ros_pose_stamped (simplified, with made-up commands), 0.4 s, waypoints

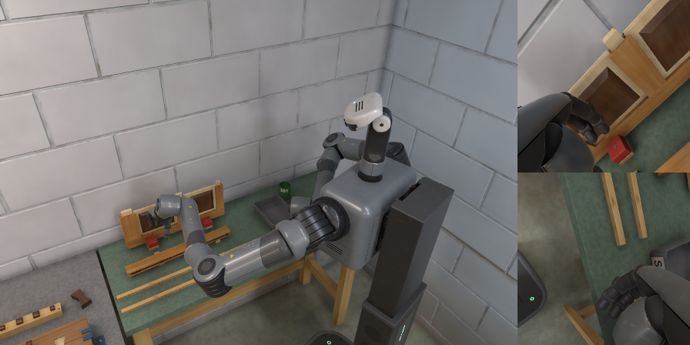R 248 -21 87, -48 -43 -76, 83 5 -56, 50, tips 17 13 123, 27 80 125, 6 80 125, -16 80 121. L 661 356 140, 6 13 -99, -96 27 -2, 62, tips 17 -7 123, 27 -86 125, 6 -86 124, -16 -86 121. Base. Camera -375 874 1180, 58 -58 -58, -71 -71 0
right_pose: {position: {x: 0.2483, y: -0.0210, z: 0.0870}, orientation: {x: -0.598, y: -0.724, z: 0.340, w: 0.053}}
right_gripper: {position: 0.0499}
right_thumb: {thumb_x: 0.0168, thumb_y: 0.0134, thumb_z: 0.1234}
right_index: {index_x: 0.0265, index_y: 0.0798, index_z: 0.1247}
right_middle: {middle_x: 0.0056, middle_y: 0.0798, middle_z: 0.1245}
right_ring: {ring_x: -0.0156, ring_y: 0.0802, ring_z: 0.1213}
left_pose: {position: {x: 0.6612, y: 0.3555, z: 0.1404}, orientation: {x: -0.602, y: 0.795, z: 0.035, w: 0.062}}
left_gripper: {position: 0.0621}
left_thumb: {thumb_x: 0.0167, thumb_y: -0.0074, thumb_z: 0.1235}
left_index: {index_x: 0.0271, index_y: -0.0858, index_z: 0.1246}
left_middle: {middle_x: 0.0056, middle_y: -0.0861, middle_z: 0.1241}
left_ring: {ring_x: -0.0160, ring_y: -0.0855, ring_z: 0.1213}
base: {forward: 0.0000, left: 0.0000, turn_left: 0.000}

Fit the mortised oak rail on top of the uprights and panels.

right_pose: {position: {x: 0.2482, y: -0.0211, z: 0.0871}, orientation: {x: -0.598, y: -0.724, z: 0.340, w: 0.053}}
right_gripper: {position: 0.0503}
right_thumb: {thumb_x: 0.0169, thumb_y: 0.0130, thumb_z: 0.1231}
right_index: {index_x: 0.0265, index_y: 0.0804, index_z: 0.1249}
right_middle: {middle_x: 0.0056, middle_y: 0.0799, middle_z: 0.1245}
right_ring: {ring_x: -0.0160, ring_y: 0.0800, ring_z: 0.1213}
left_pose: {position: {x: 0.6382, y: 0.3562, z: 0.0618}, orientation: {x: -0.621, y: 0.783, z: 0.028, w: 0.024}}
left_gripper: {position: 0.0625}
left_thumb: {thumb_x: 0.0167, thumb_y: -0.0075, thumb_z: 0.1235}
left_index: {index_x: 0.0267, index_y: -0.0861, index_z: 0.1246}
left_middle: {middle_x: 0.0056, middle_y: -0.0862, middle_z: 0.1241}
left_ring: {ring_x: -0.0160, ring_y: -0.0858, ring_z: 0.1213}
